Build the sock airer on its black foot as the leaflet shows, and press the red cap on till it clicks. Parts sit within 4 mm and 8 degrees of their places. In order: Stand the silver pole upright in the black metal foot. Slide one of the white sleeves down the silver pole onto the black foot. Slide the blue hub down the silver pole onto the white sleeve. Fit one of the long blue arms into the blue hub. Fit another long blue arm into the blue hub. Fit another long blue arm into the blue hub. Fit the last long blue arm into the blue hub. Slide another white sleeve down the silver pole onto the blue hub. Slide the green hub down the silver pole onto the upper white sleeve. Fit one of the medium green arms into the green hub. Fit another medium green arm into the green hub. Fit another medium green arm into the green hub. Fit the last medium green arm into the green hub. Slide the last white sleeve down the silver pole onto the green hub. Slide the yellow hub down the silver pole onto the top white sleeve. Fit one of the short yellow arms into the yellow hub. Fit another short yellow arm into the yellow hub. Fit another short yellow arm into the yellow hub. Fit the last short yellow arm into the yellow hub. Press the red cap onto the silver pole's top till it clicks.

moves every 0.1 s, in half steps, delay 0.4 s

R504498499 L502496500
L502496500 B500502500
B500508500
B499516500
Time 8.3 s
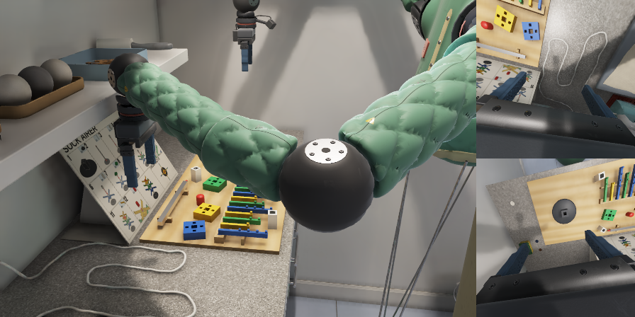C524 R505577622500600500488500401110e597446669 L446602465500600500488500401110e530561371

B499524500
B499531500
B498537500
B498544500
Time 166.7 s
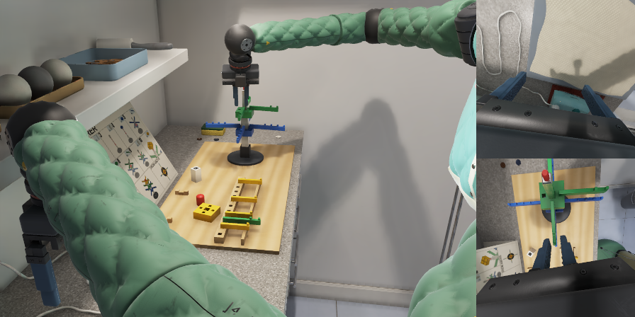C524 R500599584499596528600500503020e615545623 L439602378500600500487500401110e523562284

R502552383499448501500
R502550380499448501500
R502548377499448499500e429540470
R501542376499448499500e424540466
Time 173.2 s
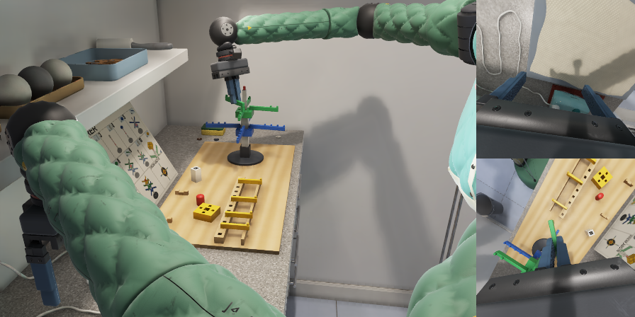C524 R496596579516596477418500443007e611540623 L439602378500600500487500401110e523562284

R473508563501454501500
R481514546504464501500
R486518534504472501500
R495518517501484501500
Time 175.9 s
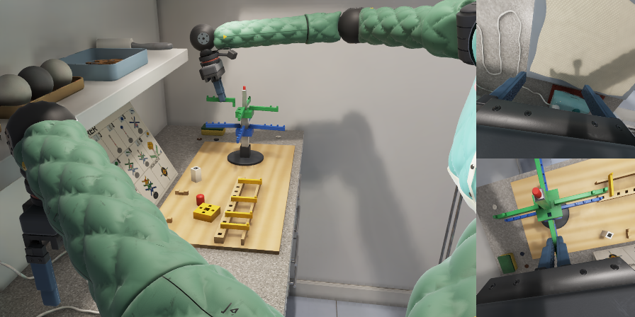C524 R485604613527596496484500401007e598543619 L439602378500600500487500401110e523562284

R513498498
R511500497
R507504496
R504506496
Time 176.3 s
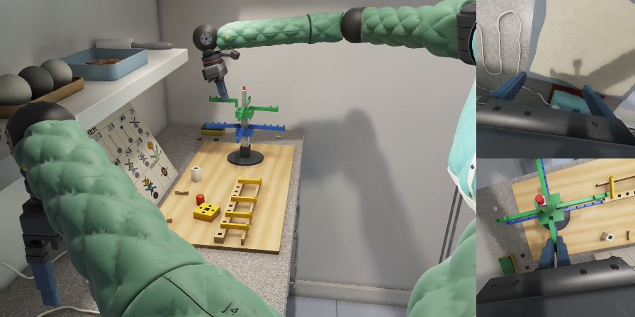C524 R487604613527596496484500401007e600543620 L438602378500600500487500401110e523562284

R503506497
R501508499
R501508499
R503506497
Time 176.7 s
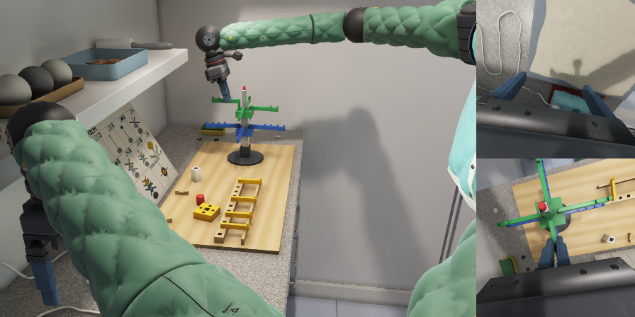C524 R489605613527596496484500401007e602543620 L439602378500600500487500401110e523562284

R503506497
R503506497
R501506496
R501504496
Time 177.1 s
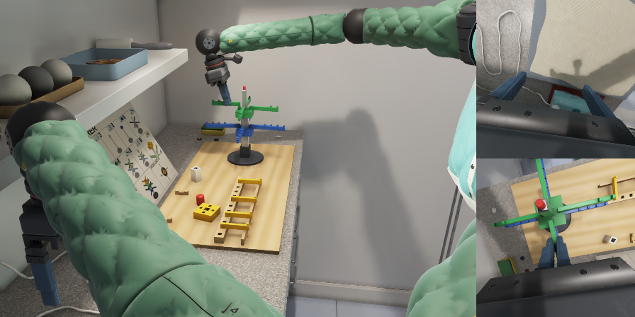C524 R489607613527596496484500401007e602543620 L438602378500600500487500401110e523562284

hold
hold
hold
R504496499501500501513
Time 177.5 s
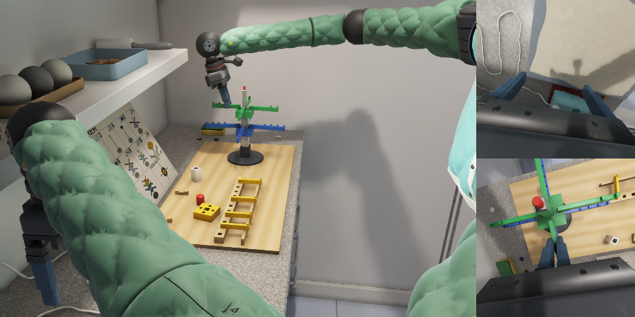C524 R489609613527596496484500401007e601544620 L439602378500600500487500401110e523562284

hold
hold
hold
hold
hold
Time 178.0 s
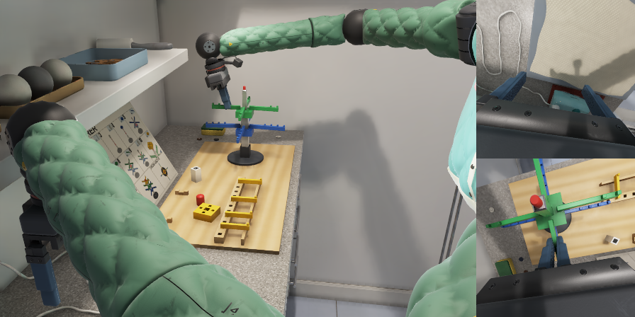C524 R489610613527596496484500401007e602544620 L439602378500600500487500401110e523562284

R500488497
R496472496
R493444493
R490414487e469482492
R491402475500504500500e469476492
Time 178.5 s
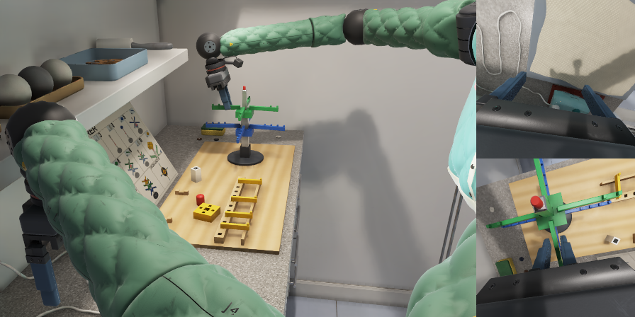C524 R489610613527596496484500401020e602544620 L439602378500600500487500401110e523562284

R496406458500510500500
R505458446500518500520
R513532438500526500500
R519588437500530500500
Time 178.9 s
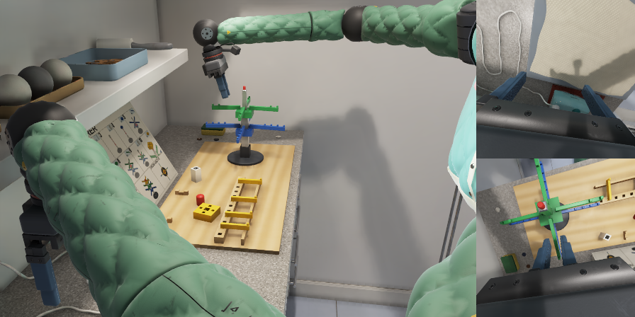C524 R487597611527596496484500401020e600541620 L438602379500600500487500401110e523562284

R519604437500530500500
R510602435499530501500
R493594432500530503500e470532488
R472588431501528501500e443534478
